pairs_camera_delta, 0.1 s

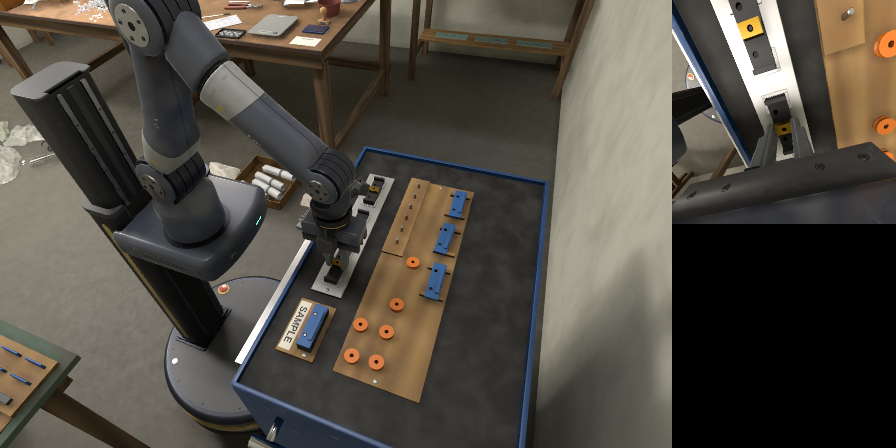R 3 74 811, 6 67 74, 93 24 -29, 21. Base. Camera 678, -7 -67 -74

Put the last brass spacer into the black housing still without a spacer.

position x=+1 y=+2 z=+2 grip=-11
